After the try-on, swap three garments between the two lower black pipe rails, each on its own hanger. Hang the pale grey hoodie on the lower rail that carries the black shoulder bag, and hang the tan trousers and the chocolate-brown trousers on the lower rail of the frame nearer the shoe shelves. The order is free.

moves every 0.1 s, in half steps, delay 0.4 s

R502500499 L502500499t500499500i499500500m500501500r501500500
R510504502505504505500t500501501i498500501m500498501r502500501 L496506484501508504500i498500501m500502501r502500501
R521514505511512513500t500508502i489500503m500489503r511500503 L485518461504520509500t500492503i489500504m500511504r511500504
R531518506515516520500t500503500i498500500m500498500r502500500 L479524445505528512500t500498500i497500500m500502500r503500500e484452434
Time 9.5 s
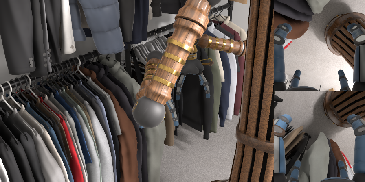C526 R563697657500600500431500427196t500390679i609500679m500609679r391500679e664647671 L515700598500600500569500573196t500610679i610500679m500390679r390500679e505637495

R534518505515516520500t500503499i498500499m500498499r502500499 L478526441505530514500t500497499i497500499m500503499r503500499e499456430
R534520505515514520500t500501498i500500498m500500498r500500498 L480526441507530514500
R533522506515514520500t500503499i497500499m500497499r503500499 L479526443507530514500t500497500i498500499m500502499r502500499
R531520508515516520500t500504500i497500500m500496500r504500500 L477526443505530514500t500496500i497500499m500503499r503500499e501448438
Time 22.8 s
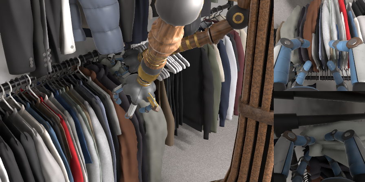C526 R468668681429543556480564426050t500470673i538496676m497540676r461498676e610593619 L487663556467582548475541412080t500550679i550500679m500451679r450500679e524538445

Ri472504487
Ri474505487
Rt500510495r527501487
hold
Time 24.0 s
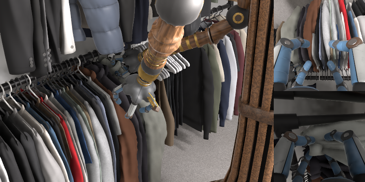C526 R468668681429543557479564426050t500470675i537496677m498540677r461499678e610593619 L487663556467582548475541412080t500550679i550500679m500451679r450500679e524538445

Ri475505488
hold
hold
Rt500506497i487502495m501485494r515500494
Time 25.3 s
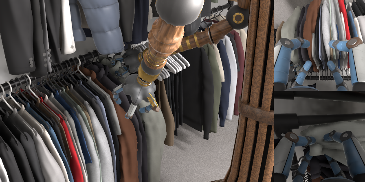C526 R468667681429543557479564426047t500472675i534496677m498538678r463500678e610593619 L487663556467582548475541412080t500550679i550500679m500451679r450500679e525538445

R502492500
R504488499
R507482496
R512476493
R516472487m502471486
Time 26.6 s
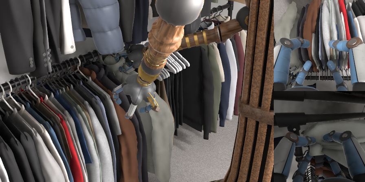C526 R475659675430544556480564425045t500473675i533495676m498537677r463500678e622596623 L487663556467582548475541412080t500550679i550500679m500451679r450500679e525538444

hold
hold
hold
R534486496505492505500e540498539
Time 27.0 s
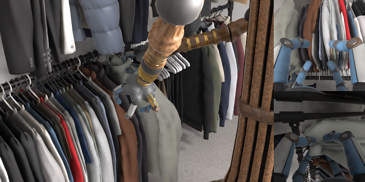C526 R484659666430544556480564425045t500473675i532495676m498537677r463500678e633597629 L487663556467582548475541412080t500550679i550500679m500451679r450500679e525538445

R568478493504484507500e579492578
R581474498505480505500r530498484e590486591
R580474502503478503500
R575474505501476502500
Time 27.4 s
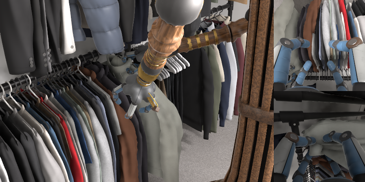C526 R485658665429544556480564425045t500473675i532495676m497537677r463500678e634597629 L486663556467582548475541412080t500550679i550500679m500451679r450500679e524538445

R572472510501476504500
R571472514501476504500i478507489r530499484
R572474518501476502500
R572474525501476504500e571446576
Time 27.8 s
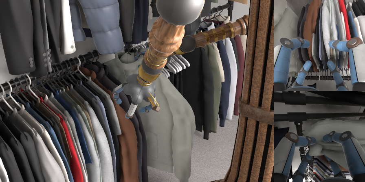C526 R502654664421542545491565424045t500473675i532496676m497537677r463500678e653594648 L487663556467582548475541412080t500550679i550500679m500451679r450500679e525538445

R574474527501478504500e569442569
R573478529501478504500i479507490m501471487e569444553
R573480529501480504500e572448535
R578482526501480502500e575452515
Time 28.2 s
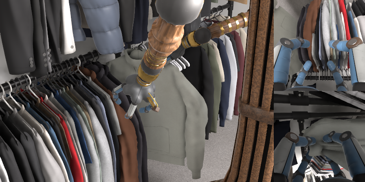C526 R515649667415542533503565424045t500473675i531496675m497538677r463500678e671585665 L487663556467582548475541412080t500550679i550500679m500451679r450500679e524538445

R581484521501482502500 L502498499
R588490510499486504500
R591492500499490504500
R577494491e572490419
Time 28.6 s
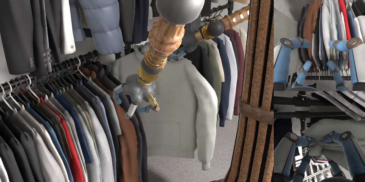C526 R533645673411542517516565425045t500473675i531496675m497537677r463500678e685572679 L487663556467582548475541412080t500550679i550500679m500451679r450500679e525538445

R559496488e555500415
R549496488e549510389
R545494487e546516361
R545492487e539518349
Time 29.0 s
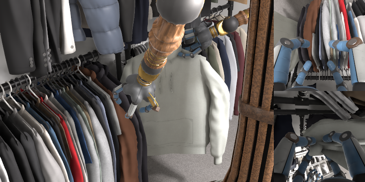C526 R552643674409541509523565427045t500473675i531495675m497537677r463500678e704563673 L487663556467582548475541412080t500550679i550500679m500451679r450500679e525538445

R550486484501502504500e534512342
R555492485t499512494i480508491r531499483e525506354
R553494485499502504500t499512493e516500374
R563494487499504504500t499512493e515490376
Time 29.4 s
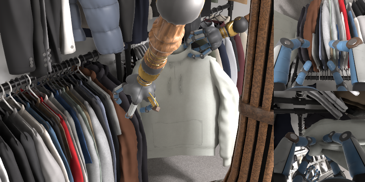C526 R562644671410542508523564427045t500473675i531496675m497537677r463500678e714562658 L487663556467582548475541412080t500550679i550500679m500451679r450500679e524538445

R575496488499506504500t499512493m501471486e514482372
R587498489499508504500e510476371
R597498492500510502500e505470375
R602498495500512502500e499466384
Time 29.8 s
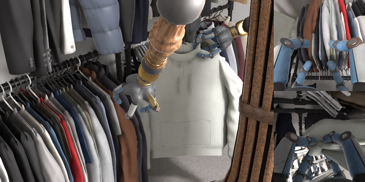C526 R575643668410541510521565427045t500473675i531496675m497537677r463500678e721561632 L487663556467582548475541412080t500550679i550500679m500451679r450500679e524538445

R601498499499514504500e492466395
R600498505499516504500e485470403
R598498513500518502500e480476410
R596498518501522502500t499512493i481507491r532499482
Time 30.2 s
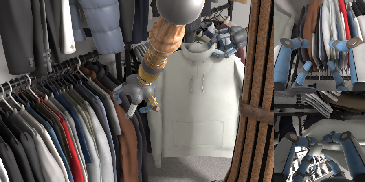C526 R595643666411541517516565426045t500473675i531496676m497537677r463500678e725555605 L487663556467582548475541412080t500550679i550500679m500451679r450500679e524538445

R591500525501524504500t499512494i481507492
R583500530499526504500
R576498534500526502500t499512494
R568498540501526502500t499512494
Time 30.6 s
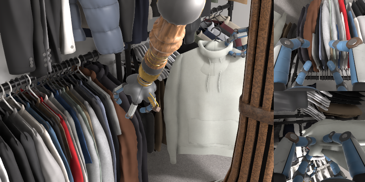C526 R614643667413542526508565424045t500473675i531496676m496537677r463500678e723547584 L487663556467582548475541412080t500550679i550500679m500451679r450500679e524538445

R559498544501526502500t499512493
R545498551501526502500t499512493
R535498558501526502500t499512493i482508492
R516498566501526504500t499512493
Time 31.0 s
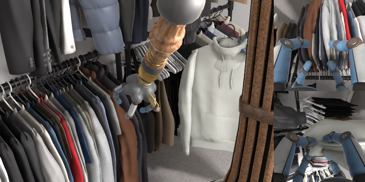C526 R634643673420541543493565424045t500473675i531496676m497537677r463500678e717544571 L487663556467582548475541412080t500550679i550500679m500451679r450500679e524538445

R496498573501524502500t499512493
R473498580501520502500t499512493r533499481
R454498581501514502500t499512493m502471486
R440500580t499512493
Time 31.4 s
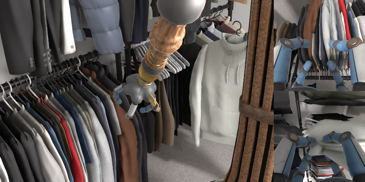C526 R646643686431541559476565427045t500473675i531496676m497537677r463500678e712547567 L487663556467582548475541412080t500550679i550500679m500451679r450500679e524538445

R429504575501504502500t499512493
R424510569t499512493
R421514567t498512493i482508492
R420516564t498512493
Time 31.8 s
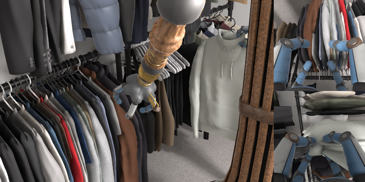C526 R641643702439541567467564431044t500473675i531496676m497537677r464500678e711554574 L487663556467582548475541412080t500550679i550500679m500451679r450500679e524538445

R420518562t498512493
R422522563502498500500t498512493
R425522566t498512493
R427520568t498512493
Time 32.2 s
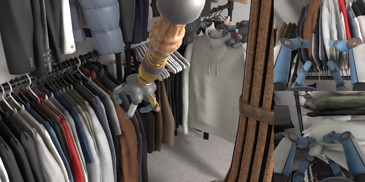C526 R623647719440541568466564431045t500473675i531496676m497537677r464500678e713563594 L487663556467582548475541412080t500550679i550500679m500451679r450500679e524538445

R430520571t498512493i483508492
R433518570500500500500t498512493
R436514564t498512493r533498480
R441508559t498512493i483508493
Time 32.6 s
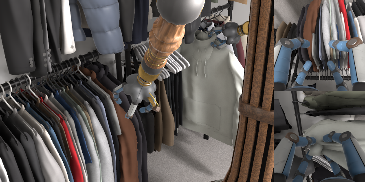C526 R609652732439541568467564431045t500473675i531496676m497537677r464500678e710571615 L487663556467582548475541412080t500550679i550500679m500451679r450500679e524538445

R444502556502502500500t498512494
R447498553t498512493i483509493
R450494549t498512494
R452492550t498512493r533498480
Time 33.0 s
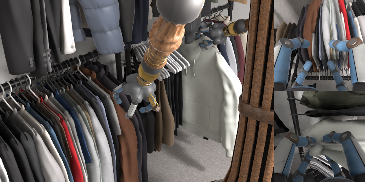C526 R593657750439542567467564430045t500473675i532496676m497537677r464500678e702577636 L487663556467582547475541412080t500550679i550500679m500451679r450500679e524538445

R453494548t498512493
R465494532t498512493
R484492513t498512493
R498492500t498512493
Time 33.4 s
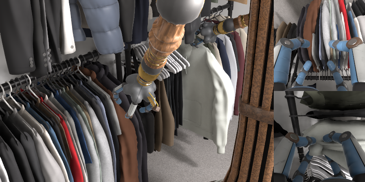C526 R581658763440543567467564430045t500473675i532496676m497537677r464500677e694579652 L487663556467582547475541412080t500550679i550500679m500451679r450500679e524538445

Rt498512493m501471486
Rt498512494i483509493m501472487
Rt498512493
Rt498512493
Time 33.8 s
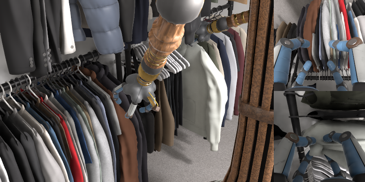C526 R575658769440543568467564431045t500473675i532496676m497537677r464500677e688580661 L487663556467582547475541412080t500550679i550500679m500451679r450500679e525538445

R499494498t498512493m501471486r534497480
Rt498512493
R501494496t498512493
Rt498512493
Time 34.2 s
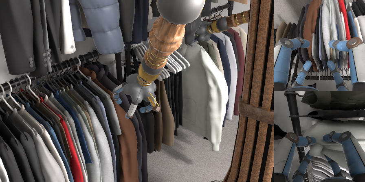C526 R575658769440543568467564431045t500473675i532496676m497537677r464500677e688580661 L487663556467582548475541412080t500550679i550500679m500451679r450500679e525538445

Rt498512493i484510493
R500494502t498512493
R489490518t498512493
R479490532t498512493m501472487
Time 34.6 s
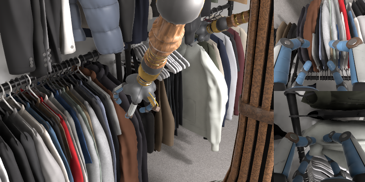C526 R575658769440543568467564431045t500473675i532496676m497537677r464500677e688580661 L487663556467582547475541412080t500550679i550500679m500451679r450500679e525538445

R475496533t498512493
R475502525t498512493
R480508515t498512493m501471486
R485512511t498512493
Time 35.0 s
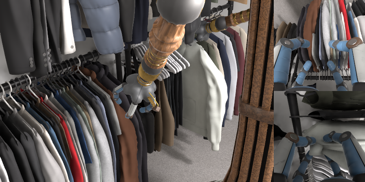C526 R574657770440543568468564431045t500473675i532496676m497537677r464500677e687579663 L487663556467582547475541412080t500550679i550500679m500451679r450500679e525538445

R489514510t498512493
R489514510t498512493m501471486
R489516510t498512493m501472487
R492516506t498512493m501471486
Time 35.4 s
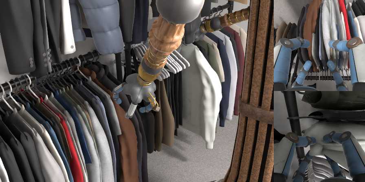C526 R568659777440543567468564430045t500473675i532496676m497537677r464500677e680580668 L487663556467582547475541412080t500550679i550500679m500451679r450500679e525538445

R496512501t498512493
R500508500t498512493
R498504501t498512493
R495502503t498512493
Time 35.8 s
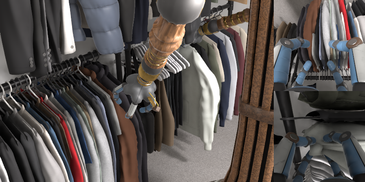C526 R565664780440543567468564431045t500473675i532496676m497537677r464500677e672584667 L487663556467582547475541412080t500550679i550500679m500451679r450500679e525538445

R498502501t498512493m502471486
R500500500501500502500t498512493
Rt498512493
Rt498512493
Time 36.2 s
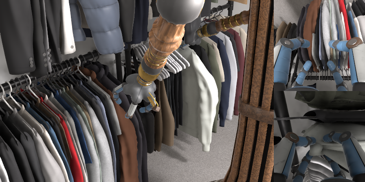C526 R564667781440542568468564431045t500473675i532496676m497537677r464500677e667586666 L487663556467582547475541412080t500550679i550500679m500451679r450500679e525538445

R502496499501500502500t498512494
Rt498512494
Rt498512494
Rt498513493
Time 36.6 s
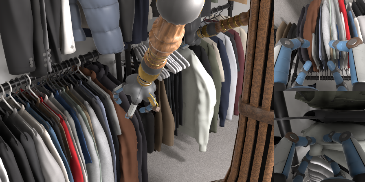C526 R563667782439541568467564431045t500473675i532496677m497537677r464500677e664587664 L487663556467582547475541412080t500550679i550500679m500451679r450500679e525538445

R502496499501500502500t498513493
Rt498513494
Rt498512493i484510493
Rt498512493
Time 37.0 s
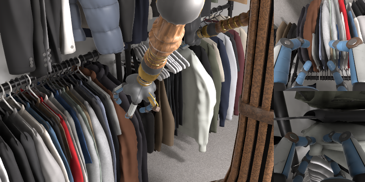C526 R563667782439541568467564431045t500473675i532496677m497537677r464500677e664588663 L487663556467582547475541412080t500550679i550500679m500451679r450500679e525538445

R500498498500500500500t498511494i486504494m502473488r531497482
Rt499505498i494504498m501488496r515499494
R502498499500500500500t500500501i500501500m500500501r500501500
Rt500499500i501501500m500501500r499500500
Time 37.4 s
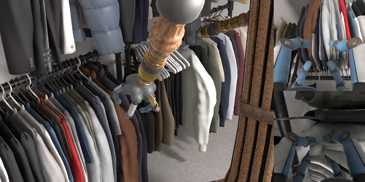C526 R564667782439540568466564431045t500473675i532496677m497537677r464500677e663588662 L487663556467582547475541412080t500550679i550500679m500451679r450500679e525538445

Rt500499500i502500500m500501500r499500500
Rt500498499m501501499r499500499
Rt500496500i504500500m501503499r498500499
Rt500483502i512503501m502511500r490499500
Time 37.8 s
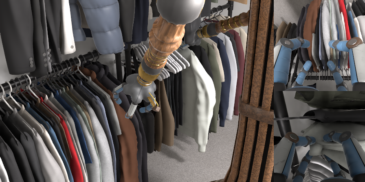C526 R564667781439541568466564431048t500472676i533496677m497539678r462500678e664588663 L487663556467582548475541412080t500550679i550500679m500451679r450500679e525538445

Rt500479503i512503501m503513500r489499500
Rt500486502i509503501m502508501r493500501
Rt500496502i505502501m501501501r499500501
Rm500497501r501500501
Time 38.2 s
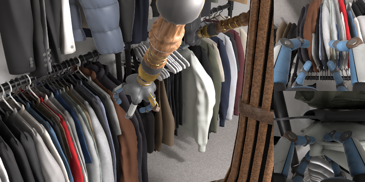C526 R563667781439541568466564431054t500468675i536495677m497542677r460500678e664588663 L487663556467582548475541412080t500550679i550500679m500451679r450500679e525538445

Ri502502501
Rm501497500
Rm501497500
Ri501502500
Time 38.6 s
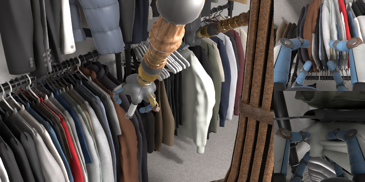C526 R563667781439541568467564431081t500451678i547498678m499552678r451500678e664588663 L487663556467582548475541412080t500550679i550500679m500451679r450500679e525538445

Rt500499500i502503500r499500500 L502498500t500499500i499500500m500501500r501500500
R508492494499500498500t500497500i504503500m501500500r497500500 L518496525502502500500t500498499i497500499m500503499r503500499
R519486482t500499500i502503500m501499499r499500500 L540492560503504503500t500499500i499500500m500501500r501500500
R530482471t500495500i505500500m500504500r495500500 L554488578505506505500t500496500i496500500m500504500r504500500
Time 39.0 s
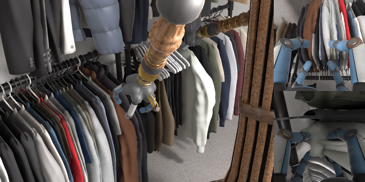C526 R564667781439541568467564431078t500452679i548499679m499550679r452500679e664588663 L487663556467582548475541412080t500550679i550500679m500451679r450500679e525538445

R534478465t500499500i500499500m500501500r499500500 L557488583507506506500t500495499i493500498m500507498r507500498
R537474460500500500500t500494500i505499500m500506500r494500500 L555490582507506504500t500500501i500500501m500500501r500500501
R540472455t500500499i500499500m500501500r499500500 L554490580507506504500t500497501i497500501m500503501r503500501
R546470450t500495500i505499500m500506500r494500500 L554490580507506504500t500497501i498500501m500502501r502500501
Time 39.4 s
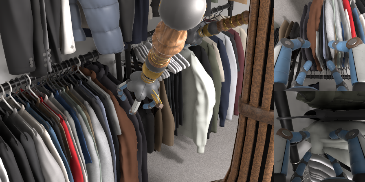C526 R566665779440542568467564431079t500450679i551501679m500549679r450500679e669586664 L492662565467580550473543414077t500548678i548500678m500452678r452500678e526542446

R553470445t500499500i500499500m500501500r499500500 L554490580507506504500t500494500i495500500m500505500r505500500e517550537
R561474446496498501500t500494500i506500500m500507500r494500500 L554490580507506504500t500494500i495500500m500506500r505500500
R567480447490500499500t500499500i501500500m500501500r500500499 L551490581507506504500t500494500i495500500m500505500r505500500
R574486447488500499500t500495500i506500500m500506500r495500500 L553490582507506504500t500494500i495500500m500505500r505500500
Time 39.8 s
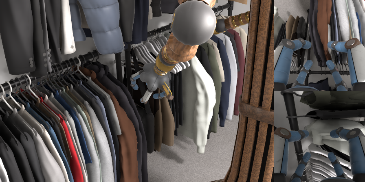C526 R575660769440542568467564431087t500446679i554500679m500553679r446500679e683582660 L505660583467576555467546417070t500545679i545500679m500456679r455500679e533553453

R579492448485500500500t500494500i507500500m500507500r493500500 L556490580507506504500t500495500i495500500m500505500r505500500
R583496451485502500500r493500500 L552490579507506504500t500495500i495500500m500505500r505500500e512542551
R583496451486500498500 L548490580508506502500t500495500i495500500m500505500r505500500
R581496449484500498500 L541492583508504502500t500495500i495500500m500506500r505500500
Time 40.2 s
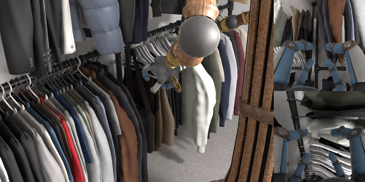C526 R589655757441546566467561428096t500442679i558500679m500558679r443500679e701574655 L516657602467572561462549422056t500537679i539500679m500462679r461500679e538565462

R581496449484502500500t500499500 L532492585507500504500t500496500i495500500m500505500r505500500
R583496449484502500500 L525492589507496504500t500496500i495500500m500506500r505500500
R583494449486500498500 L516492591509492506500t500496500i494500500m500505500r506500500e525544579
R583494451486500498500 L511492594509492506500t500496500i494500500m500506500r506500500
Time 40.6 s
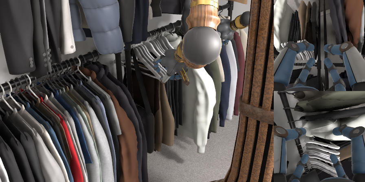C526 R607654745442553562466553422108t500436679i564500679m500564679r436500679e717562651 L528655621468568566457552426043t500530679i533500679m500468679r467500679e542575474

R581496450484500498500 L509492593509492504500t500497499i496500499m500504499r504500499
R555496464488500499500 L507494593509490504500t500492496i490500495m500511495r510500495
R520498487 L507494595509490504500t500499500i498500500m500501500r502500500
L509494595509492504500
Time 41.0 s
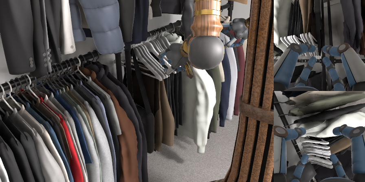C526 R626654734444561556464544417109t500436679i564500679m500564679r436500679e729549646 L533654642463562569458555428032t500525679i527500679m500474679r473500679e548585490

L509494595509492504500
L507494595509490506500
R500498498 L507492595509492506500
L501496591509492504500
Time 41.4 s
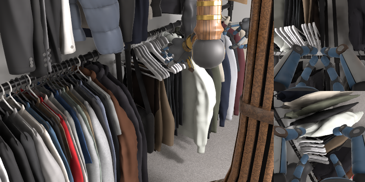C526 R636654728444564552464538415109t500436679i564500679m500564679r436500679e736539643 L535652664455555570461559429021t500521678i521500678m500480677r479500677e554593510

L494502587507492504500
L482508586505492503500
L470514583505492503500
L463520581505492503500
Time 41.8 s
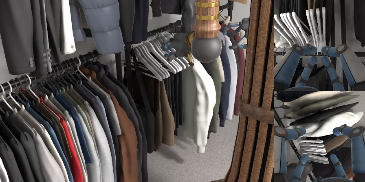C526 R635654728444565552464538415109t500436679i564500679m500564679r436500679e736539643 L536651686448548571463562431025t500522679i523500679m500478679r477500679e557597532

L457522578504494501500
L470516552502496500500
L489506518
L499500496
